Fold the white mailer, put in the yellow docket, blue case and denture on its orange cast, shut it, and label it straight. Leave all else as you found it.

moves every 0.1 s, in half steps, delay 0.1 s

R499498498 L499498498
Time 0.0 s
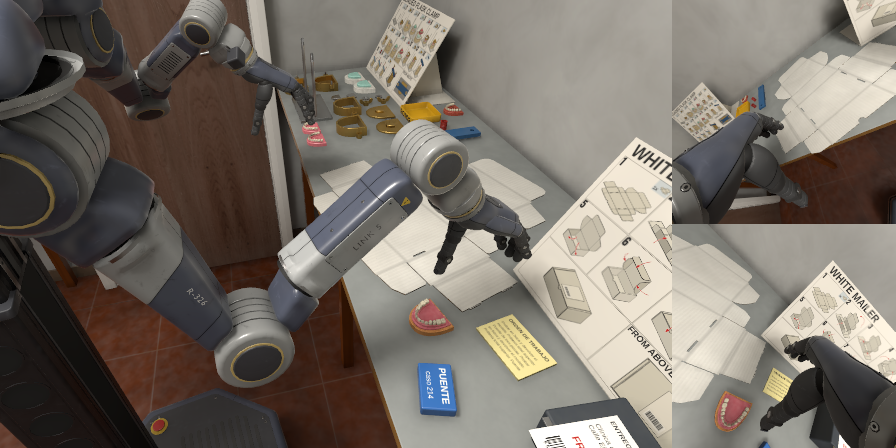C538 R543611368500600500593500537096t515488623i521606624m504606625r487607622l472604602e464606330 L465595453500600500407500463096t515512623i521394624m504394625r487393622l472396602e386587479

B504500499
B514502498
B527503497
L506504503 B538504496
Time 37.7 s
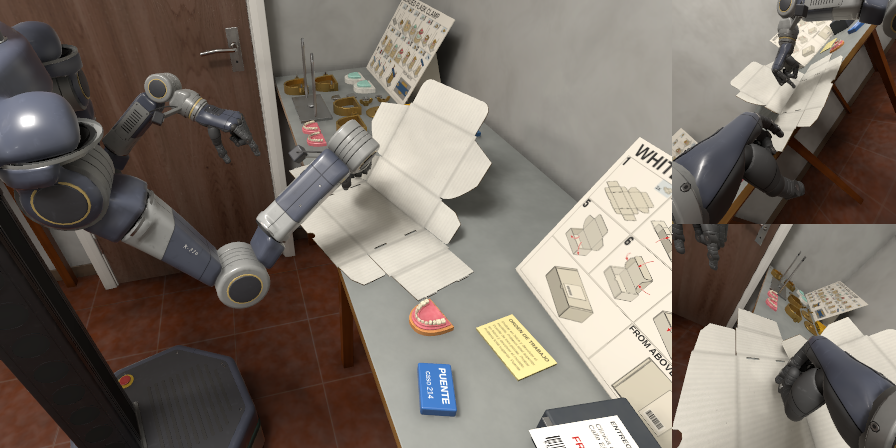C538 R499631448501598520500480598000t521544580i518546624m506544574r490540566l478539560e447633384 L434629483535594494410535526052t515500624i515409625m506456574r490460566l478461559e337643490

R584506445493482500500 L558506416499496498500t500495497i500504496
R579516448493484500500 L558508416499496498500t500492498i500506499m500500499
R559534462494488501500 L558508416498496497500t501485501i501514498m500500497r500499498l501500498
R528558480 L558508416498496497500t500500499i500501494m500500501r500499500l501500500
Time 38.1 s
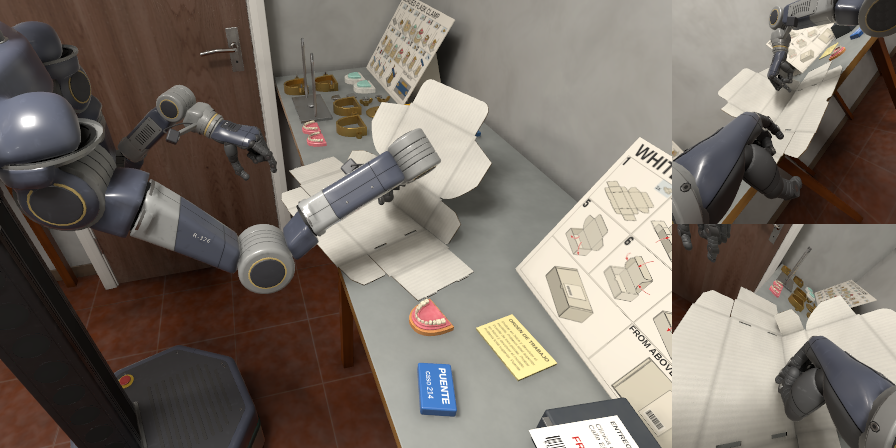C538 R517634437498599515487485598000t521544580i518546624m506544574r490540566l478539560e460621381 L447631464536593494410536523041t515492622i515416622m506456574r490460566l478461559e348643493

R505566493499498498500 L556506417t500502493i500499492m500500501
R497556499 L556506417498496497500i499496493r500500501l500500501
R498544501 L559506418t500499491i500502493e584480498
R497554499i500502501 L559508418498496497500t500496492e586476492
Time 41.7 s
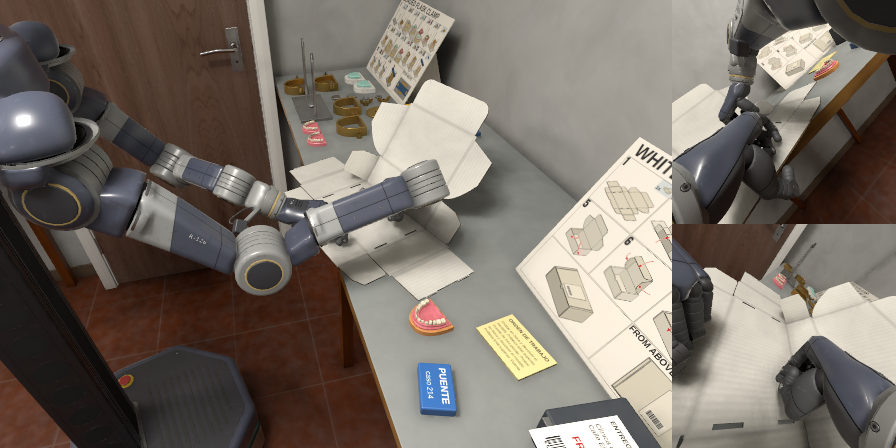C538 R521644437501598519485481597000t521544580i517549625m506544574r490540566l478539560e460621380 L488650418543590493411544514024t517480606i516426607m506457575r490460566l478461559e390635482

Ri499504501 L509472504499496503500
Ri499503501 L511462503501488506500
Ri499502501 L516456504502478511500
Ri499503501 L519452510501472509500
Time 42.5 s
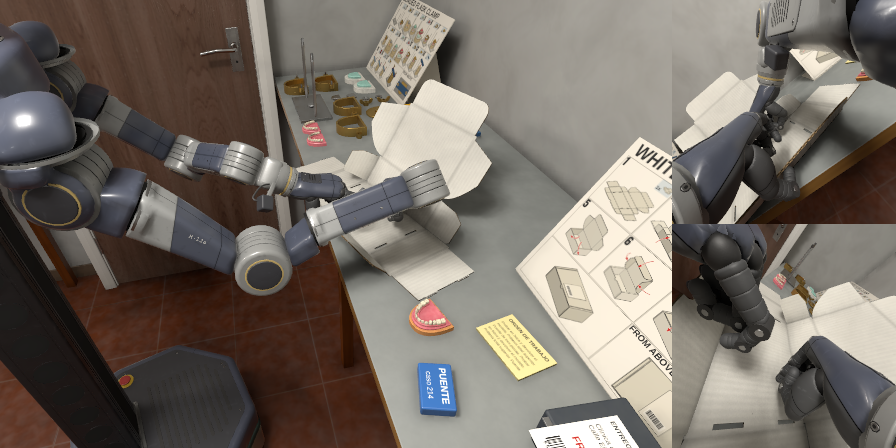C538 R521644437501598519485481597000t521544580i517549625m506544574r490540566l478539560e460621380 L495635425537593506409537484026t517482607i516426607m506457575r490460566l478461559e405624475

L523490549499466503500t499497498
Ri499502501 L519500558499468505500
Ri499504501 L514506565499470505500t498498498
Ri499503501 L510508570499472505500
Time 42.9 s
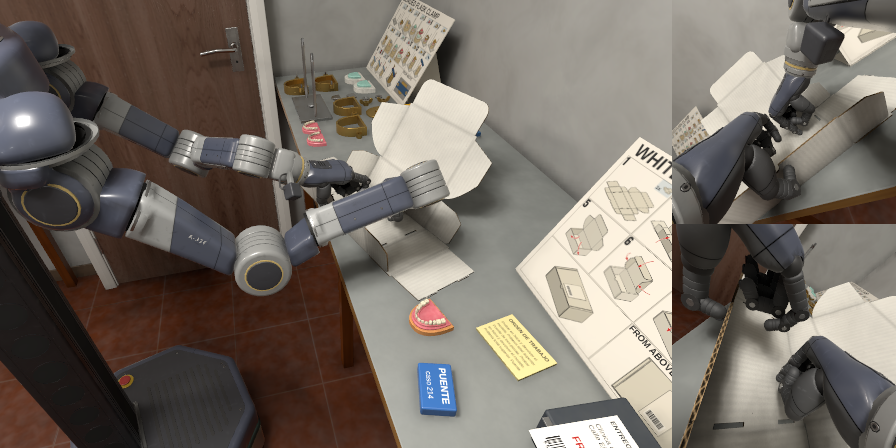C538 R521644436501598519485481597000t521544580i517549625m506544574r490540566l478539560e460621380 L498633435533594512414535464025t518481606i516426607m506457575r490460566l478461559e408621474

L509512571498476508500t497498499
L511516567498486508500
Ri500501500 L516522560498494508500
Ri500500499 L521528545496498509500t499500500
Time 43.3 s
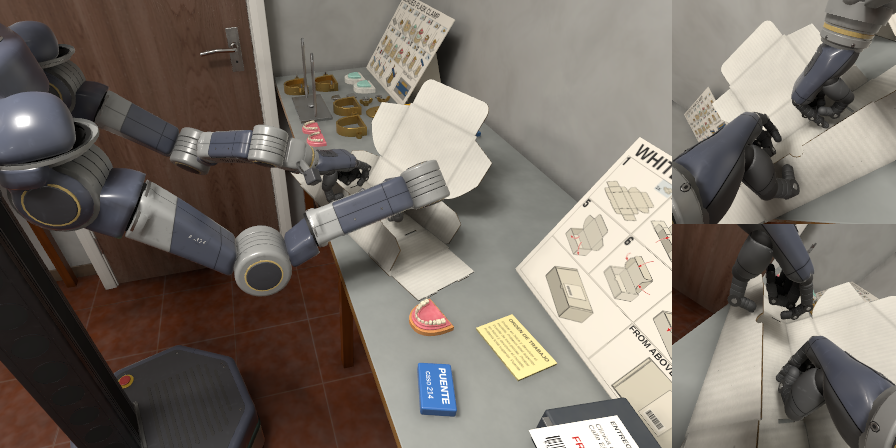C538 R521644436501598519485481597000t521544580i517550625m506544574r490540566l478539560e460621380 L499635448527595515418531451023t517480605i516426607m506457575r490460566l478461559e408621476

Ri500501500 L524530530495500507500
Ri500498499 L518524515
Ri500497499 Lt500499500
Ri501495498 L508518509501500502500t501500500
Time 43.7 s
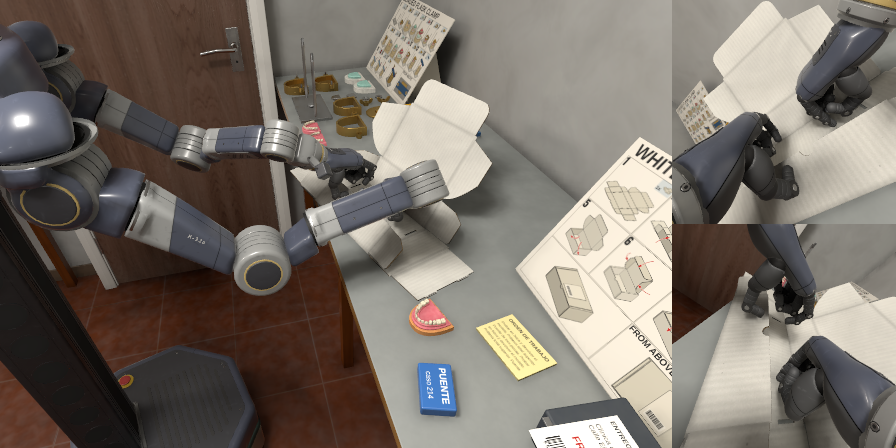C538 R521644436501598519485481597000t521544580i517550625m506544574r490540566l478539560e460621380 L502637452523596512417526450024t516481605i516426607m506457575r490460566l478461559e408620477

Ri501494498 L505516509t502500500
Ri501493498 L491502501503500498500t502500500
Ri501492497 L474488487507502492500t502500500e486514512
Ri501495498 L461484476507510489500t501500500
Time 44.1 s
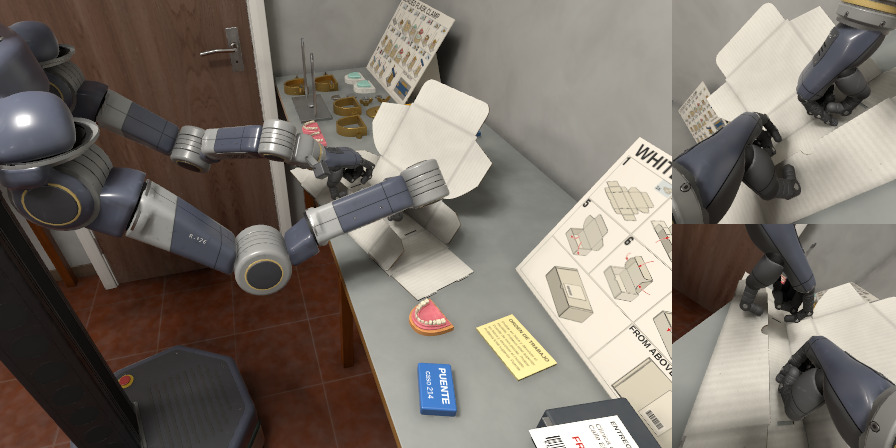C538 R521644437501598519485481597000t521544580i517547624m506544574r490540566l478539560e460621380 L501636452525596514418528451024t519480606i516426607m506457575r490460566l478461559e407621477

Ri501494497 L454488469506520490500t501500500
L458498467505528493500
L463508468504534495500
L469516470502536496500t501500500
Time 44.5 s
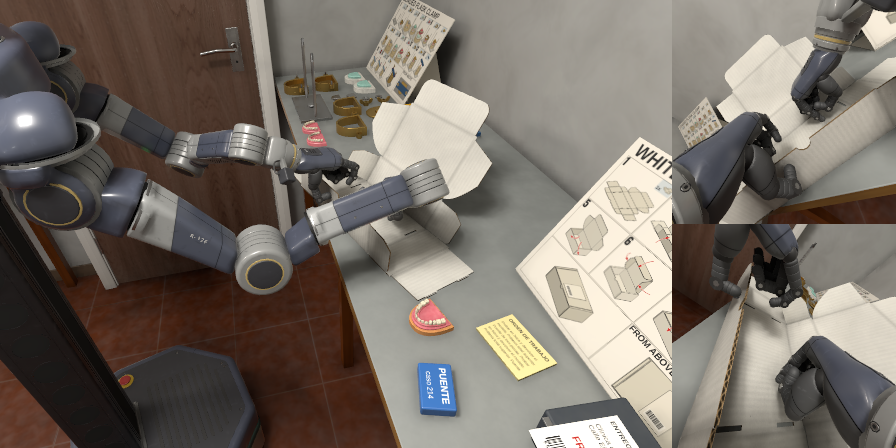C538 R521644437501598519485481597000t521544580i518546623m506544574r490540566l478539560e460621380 L491634445535593512412537469024t520481606i516426607m506457575r490460566l478461559e399628482

Ri502490496 L470518471500534500500t500500501
Ri501492497 L482512480500522500500t498500501
Ri501491496 L495506491t497500500
Ri502489495 L501502497500502500500t497500500
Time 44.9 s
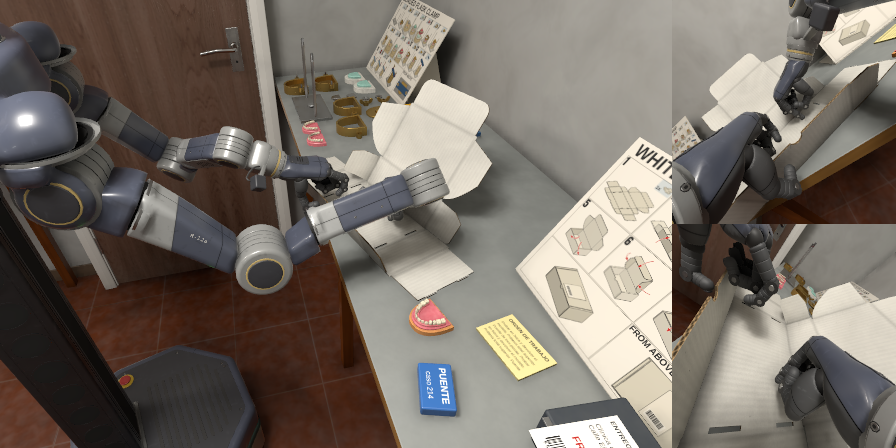C538 R521644438501598519485481597000t521544580i518545623m506544574r490540566l478539560e460621380 L487636441537593506409538484025t518481606i516426607m506457575r490460566l478461559e393632485

Ri502489495
L502500499498498501500
L495484507499486503500
L487466517500472504500
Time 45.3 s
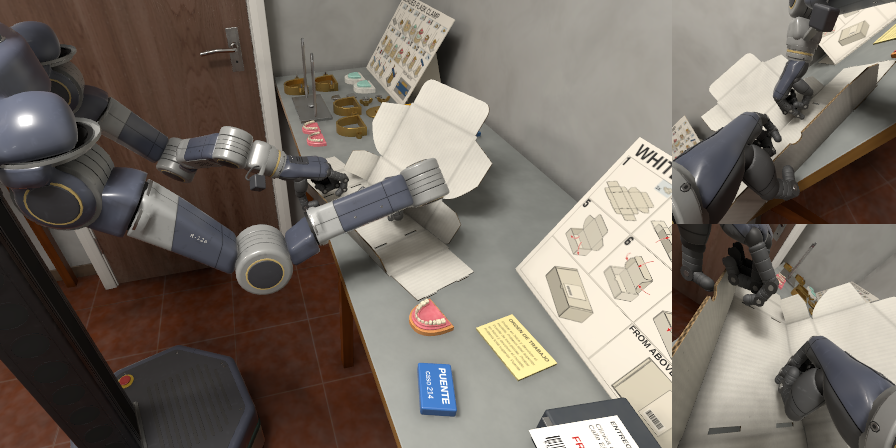C538 R521644438501598519485481597000t521544580i518545623m506544574r490540566l478539560e460621380 L486636442537593506409537482025t517481606i516426607m506457575r490460566l478461559e393632485

L482456522500466504500e534476487
L480456525499464503500e532474488
L471464542499470503500e515486498
L460474560499476505500e495500515
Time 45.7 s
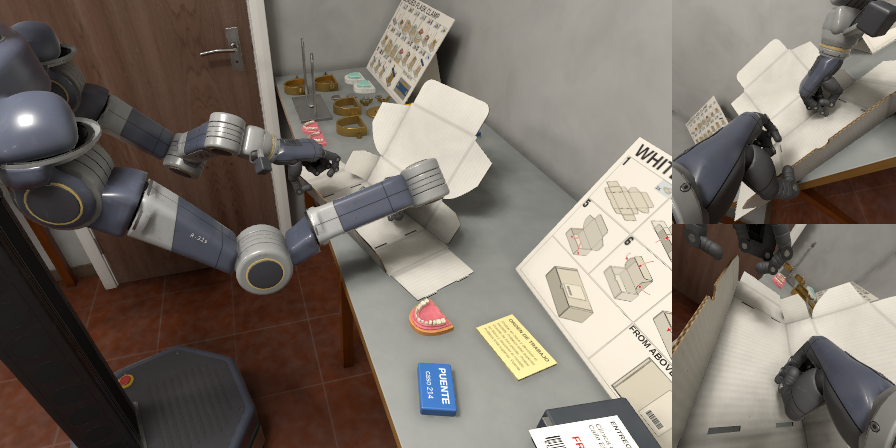C538 R521644438501598519485481597000t521544580i518545624m506544574r490540566l478539560e460621380 L482626448532594514415535460025t517481606i516426607m506457575r490460566l478461559e399628482

L453486575499486505500
L449500580499496505500
L459528570499504505500
L474554552500508504500
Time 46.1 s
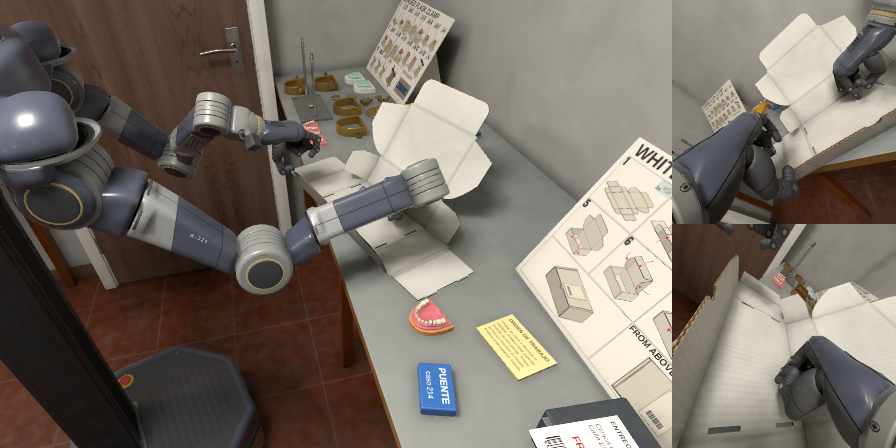C538 R521644438501598519485481597000t521544580i518545624m506544574r490540566l478539560e460621380 L470626466528595514417531453025t517481606i516426607m506457575r490460566l478461559e389633489

L496574530501512502500
L515576514500516500500e434530501
L531544514500522500500e469508513
L543502519500528500500e500488528
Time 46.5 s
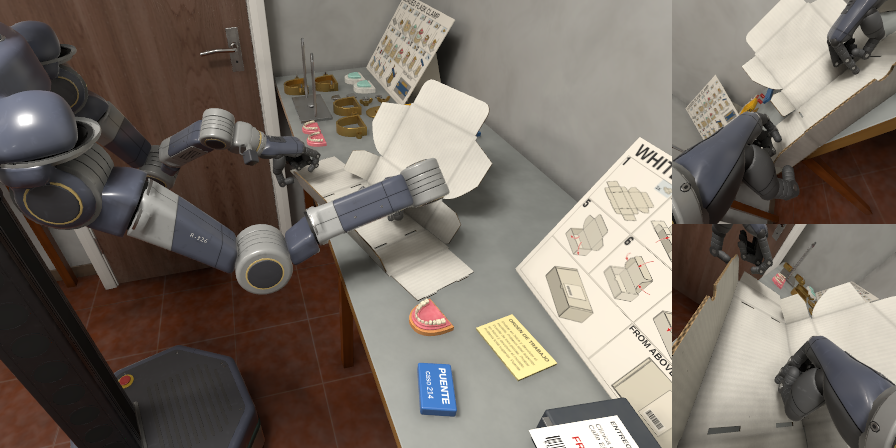C538 R521644438501598519485481597000t521544580i519545624m506544574r490540566l478539560e460621380 L472640471529595511412531464025t517481606i516426607m506457575r490460566l478461559e376639490

L551482512500538500500e516476537
L555480499500548500500e521470541
L554482485500550500500e527466540
L551482473499550498500e532462535
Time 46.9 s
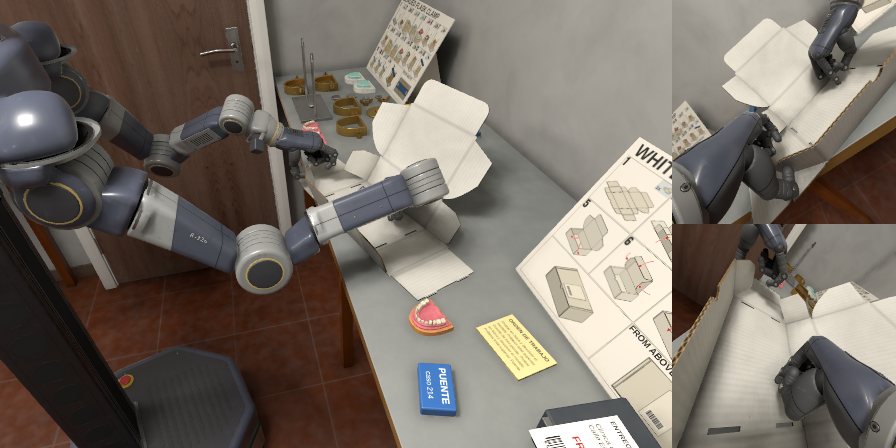C538 R521644438501598519485481597000t521544580i519545623m506544574r490540566l478539560e460621380 L483636472530595501405530495025t516481607i516426607m506457575r490460566l478461559e381633499

L544486461499550498500
L538492453499548498500
L528496452499544498500
L519500452499538498500
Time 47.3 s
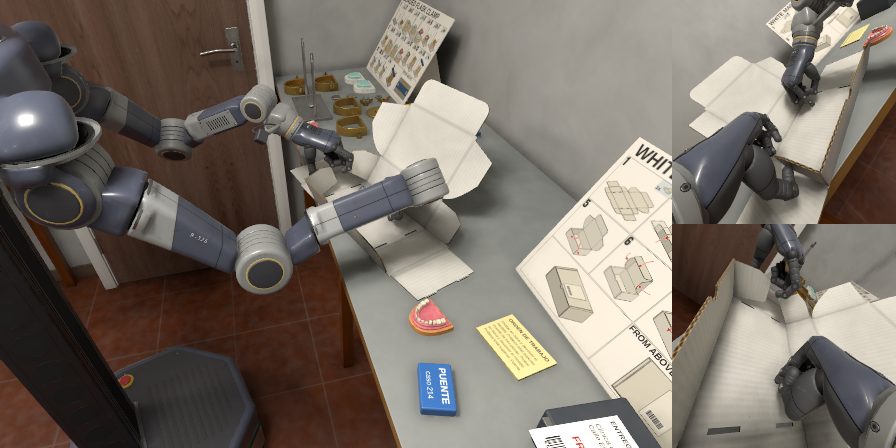C538 R521644438501598519485481597000t521544580i519545623m506544574r490540566l478539560e460621380 L491634463529595490409531529025t516481607i516426607m506457575r490460566l478461559e388625503

L513502454500534500500
L507504459500528500500t501499499
Ri501490495 L501500495500502500500
L494498533498472501500
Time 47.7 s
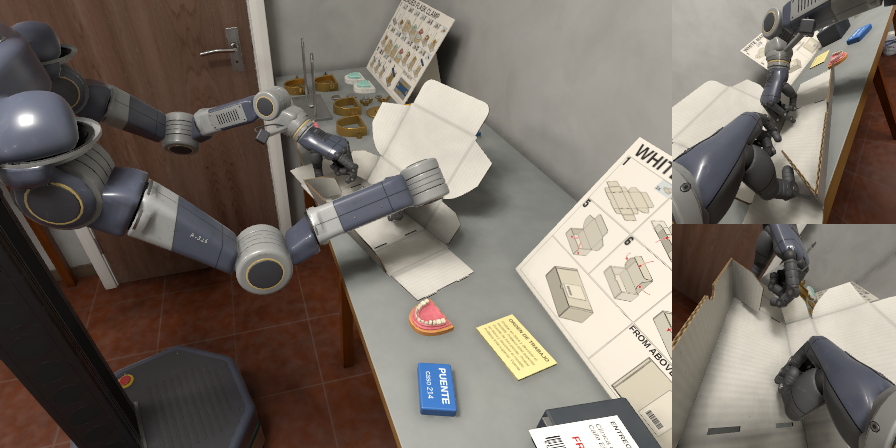C538 R521644438501598519485481597000t521544580i519545623m506544574r490540566l478539560e460621380 L493634457528595486415531543024t517480606i516426607m506457575r490460566l478461559e391623503

Ri502489495 L486500552498456501500
L479502551500452500500
L474504543500454500500e468526493
Ri502491495 L472504535501458502500t500501501
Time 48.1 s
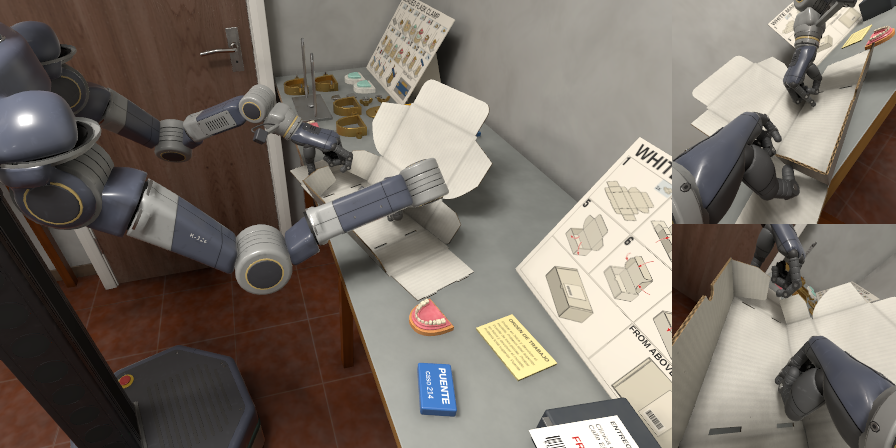C538 R521644438501598519485481597000t521544580i518544623m506544574r490540566l478539560e459621380 L489634467531595493406532516024t517480606i516426607m506457575r490460566l478461559e386627502

L478482522503470501500
R496534489i501492496 L484452512502480499500t499502501i500499500
R493500488493500504500 L471436503503484494500
R490458487491502505500i502491496 L449436495504482484500t499502500i499497500
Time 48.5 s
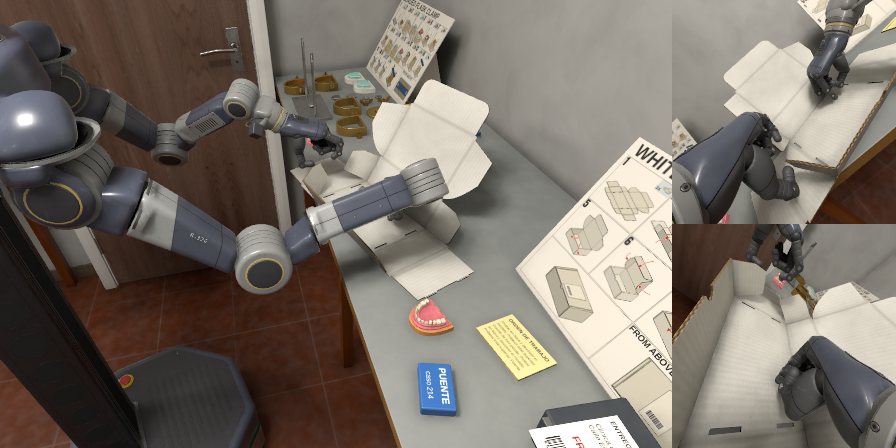C538 R520644437500599517485483597000t521544580i518541622m506544574r490540566l478539560e460621380 L482626472534594501406534495026t516482607i516425607m506457575r490460566l478461559e383629501

R489416493495504503500i500497499 L419454491506476474500
R482398492497508502500i498507503 L396470491508472466500t500502501i500497501e414564450
R472418488500522500500i499507503 L389480492507470464500t500503502e394570427
R467444482502536499500i499506503 L397486492506470467500i500498501e383562413
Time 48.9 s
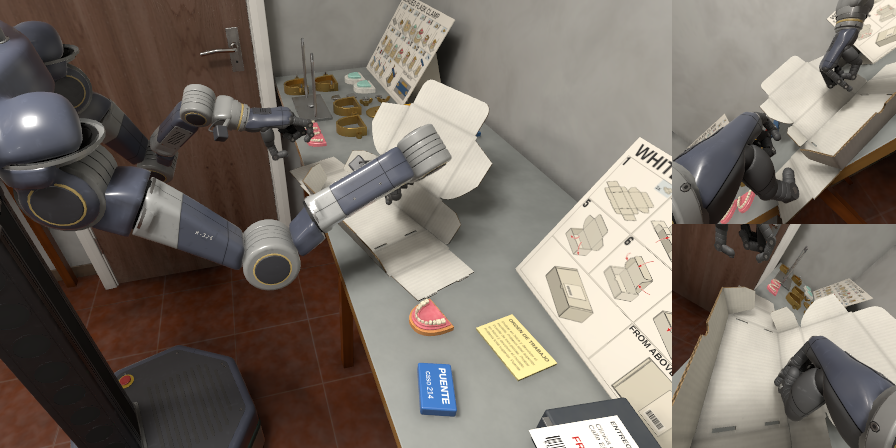C538 R518628435499599515491485599000t521544580i518542622m506544574r490540566l478539560e462618380 L466618470551585512417552482030t516484607i516422608m506457575r490460566l478461559e373638495

R462464478503546501500 L429488492505478476500e412540426
R461474476504554500500i499502501 L469492495503490489500e460514466
R458480475505556497500 Le490502494
R457480476505556497500
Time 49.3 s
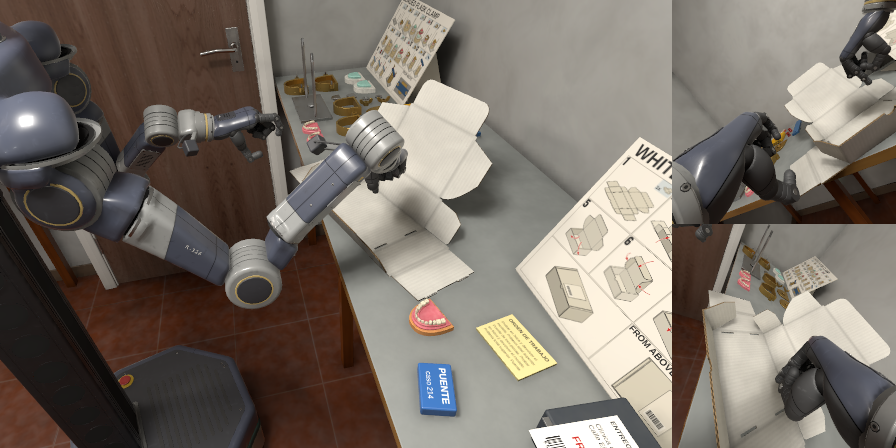C538 R509619429507598517532482593000t521544580i517547624m506544574r490540566l478539560e452630378 L455616470560577522428564473032t516486609i516421609m506457575r490460566l478461559e355647481

R456480475503556498500
R456480475503558498500
R456478475503558498500
R456478475506556499500
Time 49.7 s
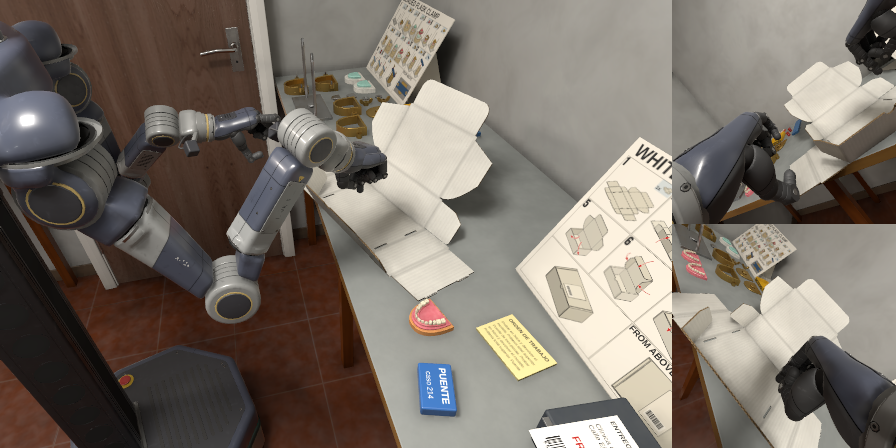C538 R502616424515598516564478573000t521544580i517548625m506544574r490540566l478539560e444636378 L455616470560577522428564473032t516486609i516421609m506457575r490460566l478461559e355647481

R467484482504540500500
R484494493500518500500
hold
hold
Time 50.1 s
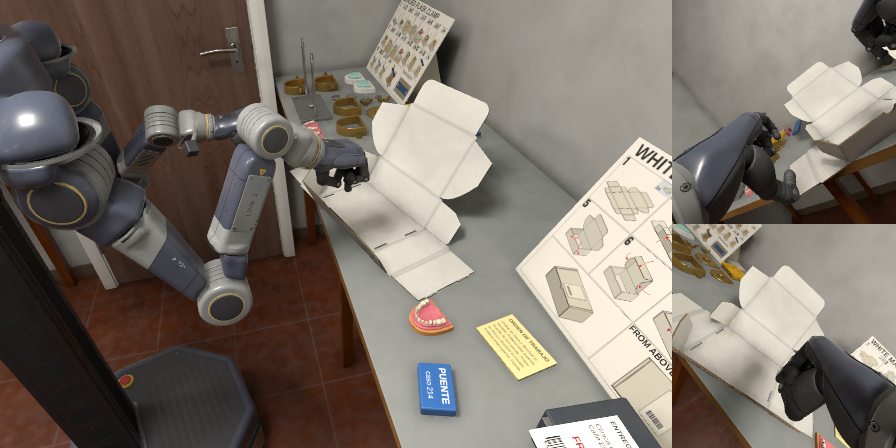C538 R496613421520597514580476555000t521544580i517548625m506544574r490540566l478539560e440638379 L455616470560577522428564473032t516486609i516421609m506457575r490460566l478461559e355647481

hold
hold
L496500500
R497498502 L494500501
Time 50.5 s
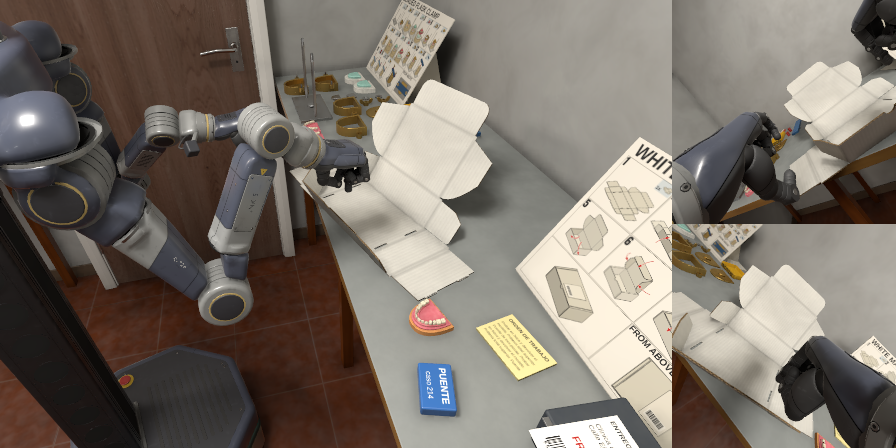C538 R497613421519597514580476556000t521544580i517548625m506544574r490540566l478539560e440638379 L455616470560577522428564473032t516486609i516421609m506457575r490460566l478461559e355647481

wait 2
R497500499
hold
L497498499
Rt499500508i499509502m500500504
Rt498492530i500527505m499505523
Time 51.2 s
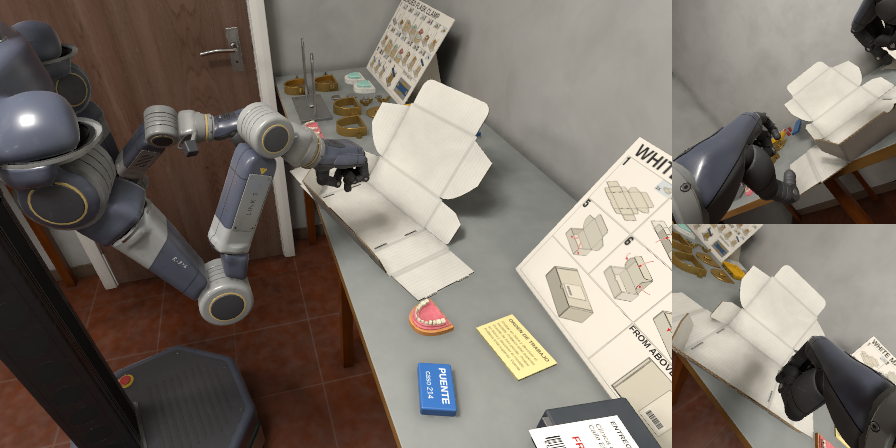C538 R496613421519597514580476556000t521544580i517548625m506544574r490540566l478539560e440638379 L454616470560577522428564473032t516486609i516421609m506457575r490460566l478461559e354647481

Rt495467542i502544502m499528543 L497500499
Rt495449532i504541499m500551543l501500500
Rt497456513i503527497m501550525
Rt499474499i503516496m501534506
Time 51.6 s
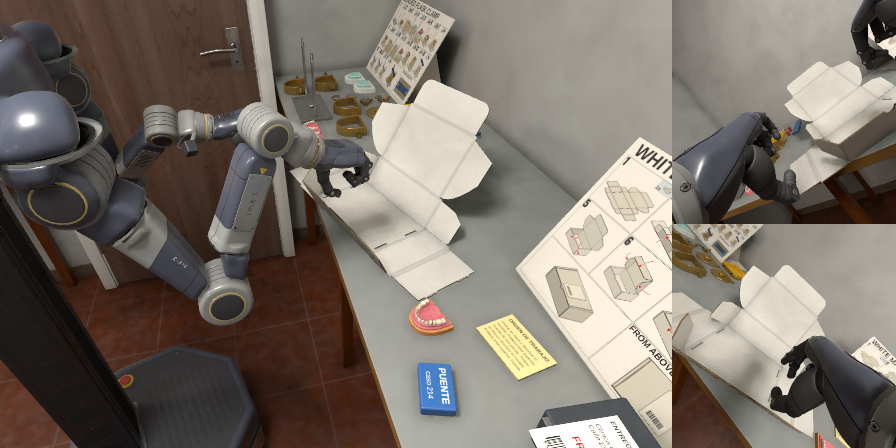C538 R496613421519597514580476556069t516504625i519595627m505581624r490540566l478539560e440638379 L454616470560577522428564473032t516486609i516421609m506457575r490460566l478461559e354647480

Ri504507498m501517500
hold
hold
hold
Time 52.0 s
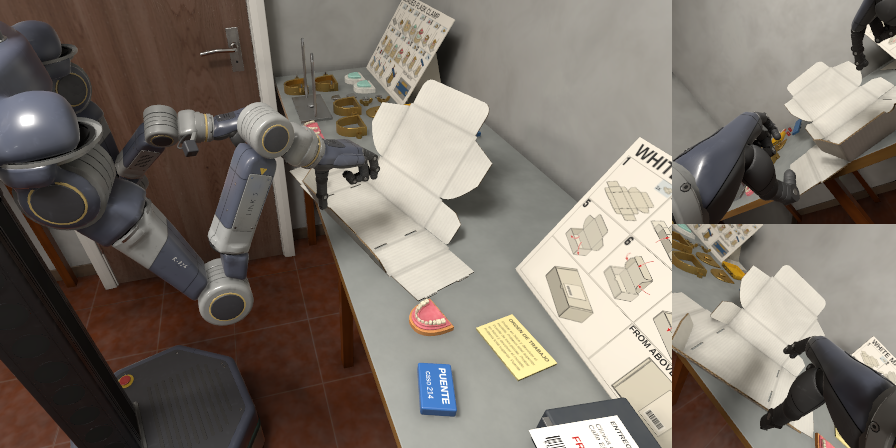C538 R496613421519597514580476556096t515489623i523605625m506606626r490540566l478539560e440638379 L454616470560577522428564473032t516486609i516421609m506457575r490460566l478461559e354647480

Li500499502
Lt501504507i500494509m499499511r499500503l501500501
Lt503513513i502484515m498488532r499499525l501502514
Lt499520513i503480512m498458546r496473551l499490538
Lt498519507i505485505m499446536r496444550l493458546
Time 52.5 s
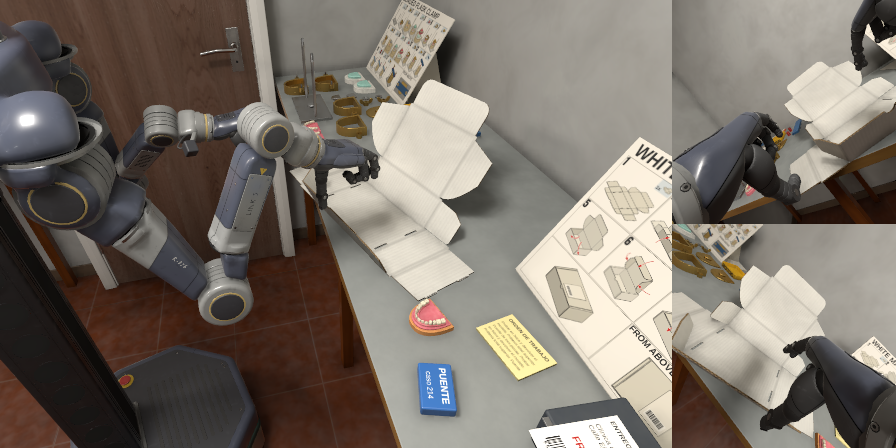C538 R496613421519597514580476556096t515488623i524605624m506606626r490540566l478539560e440638379 L454616470560577522428564473051t518495619i517407622m505451600r490461583l480464569e354647480

Lt499512502m500457515r498444527l492438527
Lt499505500i502496500m500475502r501465504l495451504
Lt500502500m500488500r501482498l499475493
Lm500494500l500491495
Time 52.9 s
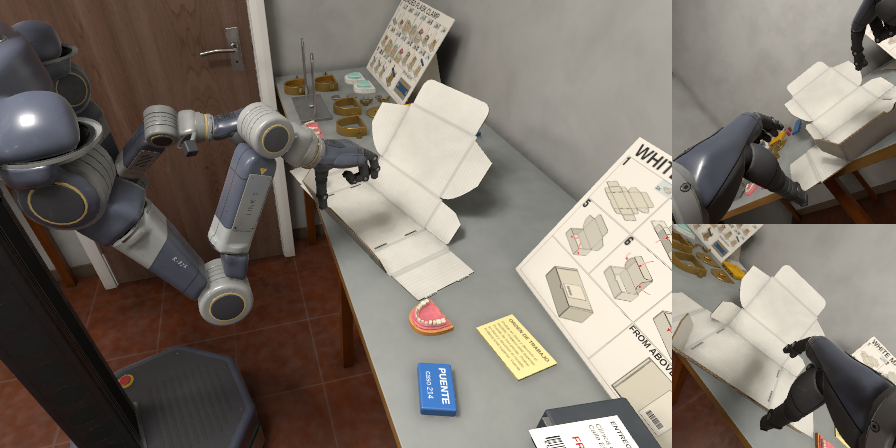C538 R496613421519597514580476556096t515488623i524605624m506606626r490540566l478539560e440638379 L454616470560577522428564473096t515511623i521394624m504397626r487401623l472403606e354647480

Lt500501500r500495499
hold
hold
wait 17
Le497504486
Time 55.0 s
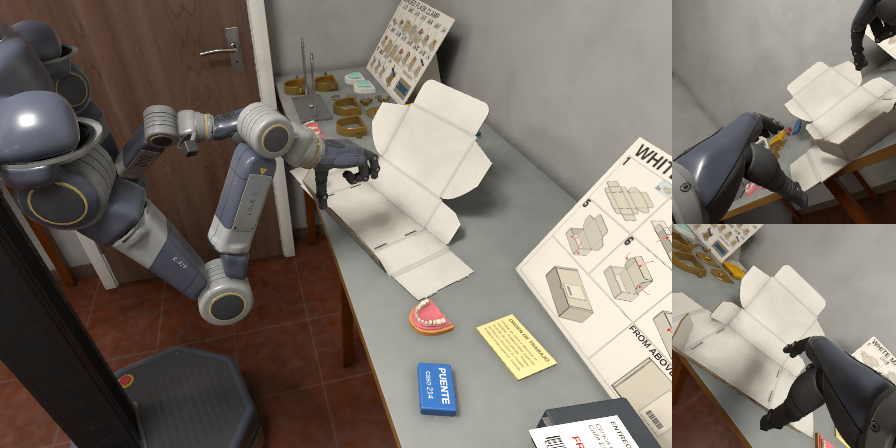C538 R496613421519597514580476556096t515488623i524605624m506606626r490540566l478539560e440638379 L454616470560577522428564473096t515512623i521396625m504394626r487393622l472399604e354647480

Le494508473
hold
Le497504486
hold
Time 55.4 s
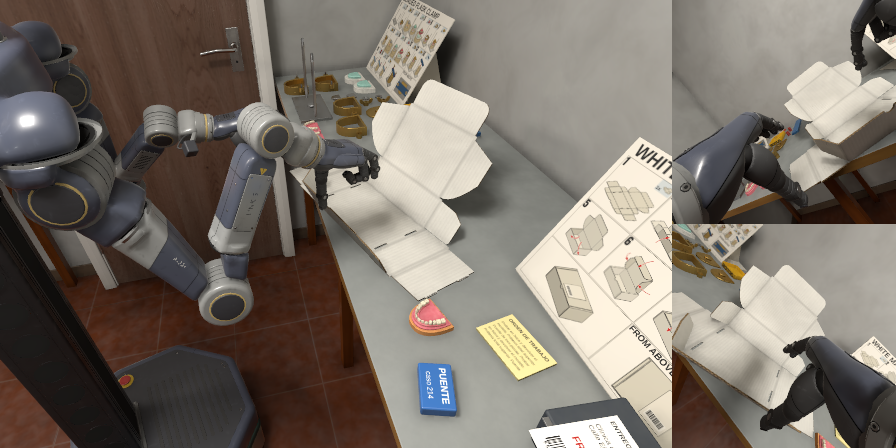C538 R496613421519597514580476556096t515488623i524605624m506606626r490540566l478539560e440638379 L454616470560577522428564473096t515512623i521396625m504394626r487393622l472399604e353648476

hold
hold
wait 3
R491508496504502495500t500508502i500497501m500497500 L497514499495484487500t500495502i500503501m500503500r500503500l500502501
R483518491506504490500t500517502i500488501m500488500 L494526497491470473500t500489502i500509501m500509500r500509500l500505503
